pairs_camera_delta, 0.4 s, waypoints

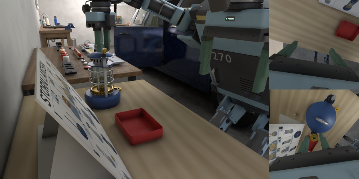R -113 -151 687, 0 93 37, 47 -33 82, 35. L 185 -27 375, 0 93 36, -48 -32 82, 110. Base. Camera 349, 0 -93 -36

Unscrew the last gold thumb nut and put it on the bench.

R: position x=+0 y=+0 z=+0 rotation rx=+0.1 ry=+46.2 rz=+18.5 | L: position x=+0 y=+0 z=+0 | base forward=+0 left=+0 turn_left=+0.0
